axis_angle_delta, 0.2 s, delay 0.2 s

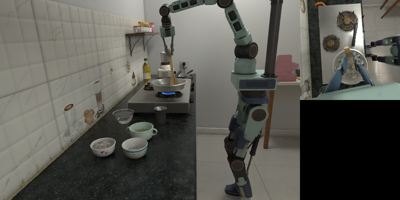R 528 -3 380, -3 -30 -95, -98 -19 9, 20. Base. Camera 333 1489 501, 22 -93 -29, -97 -21 -6

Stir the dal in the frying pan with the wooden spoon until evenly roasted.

position: 3.2 -3.0 1.4; rotation: -0.69 -0.55 0.48 10.1; gripper: 0.0
base: 0.0 0.0 0.0
